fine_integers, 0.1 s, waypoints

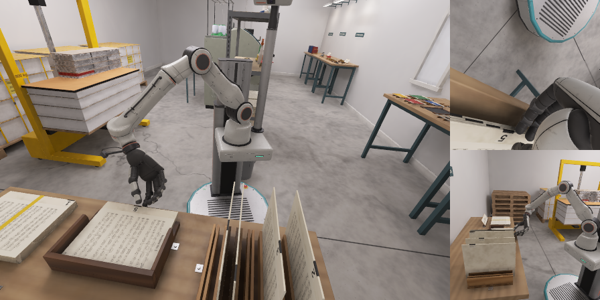R 507 -437 55, 93 10 -34, -33 60 -73, 14, tips 21 49 176, 30 84 178, 5 84 178, -18 85 173, -39 88 155. Camera 1087 -243 616, -85 15 -51, 14 99 5
50744,-43685,5504,-9325,17190,-5195,1383,2113,4909,17647,2961,8434,17837,537,8411,17779,-1773,8451,17263,-3870,8782,15543

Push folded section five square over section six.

50118,-43248,6945,-9316,17121,-5267,1382,2100,4909,17609,3061,8435,17737,536,8395,17771,-1771,8457,17260,-3865,8788,15541
